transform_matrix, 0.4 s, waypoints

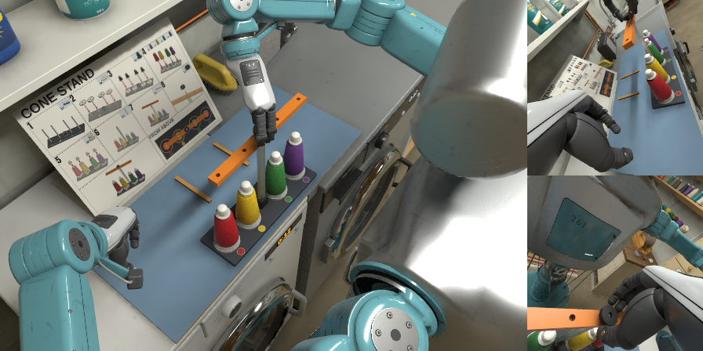R 416 4 277, -1 0 -100, -81 58 0, 34, tips 15 22 124, 21 72 125, 4 71 125. L 444 312 214, 0 0 -100, -57 82 0, 15, tips 15 -26 125, 15 -68 125, 6 -43 74. Base. Camera 64 435 859, 38 -47 -79, -78 -62 0
right matrix: -0.580 -0.814 -0.005 0.416 -0.814 0.580 0.000 0.004 0.003 0.004 -1.000 0.277; gripper: 0.034; thumb: 0.015 0.022 0.124; index: 0.021 0.072 0.125; middle: 0.004 0.071 0.125
left matrix: -0.821 -0.570 -0.002 0.444 -0.570 0.821 0.004 0.312 -0.001 0.004 -1.000 0.214; gripper: 0.015; thumb: 0.015 -0.026 0.125; index: 0.015 -0.068 0.125; middle: 0.006 -0.043 0.074
base: 0.000 0.000 0.000

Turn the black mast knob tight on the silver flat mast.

right matrix: -0.910 -0.415 -0.002 0.416 -0.415 0.910 -0.005 0.004 0.004 -0.004 -1.000 0.276; gripper: 0.011; thumb: 0.016 0.033 0.123; index: 0.020 0.066 0.124; middle: 0.004 0.067 0.125
left matrix: -0.821 -0.570 -0.002 0.444 -0.570 0.821 0.003 0.312 0.000 0.004 -1.000 0.214; index: 0.015 -0.067 0.125; middle: 0.006 -0.044 0.074
